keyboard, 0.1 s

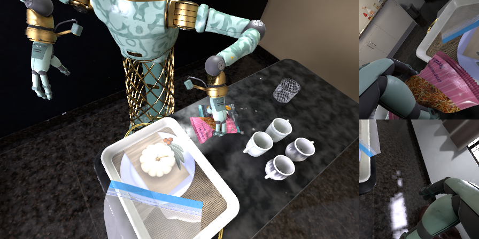R -336 403 380, 0 100 0, -20 0 -98, 81, tips 13 -10 103, 18 89 104, 3 90 105. L 145 511 317, 0 100 -1, -36 1 93, 47, tips 12 -8 105, 18 -67 105, 4 -69 105. Camera 640, 5 83 55, 100 -6 0

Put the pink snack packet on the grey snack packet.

L> d10 w20 e3 x3
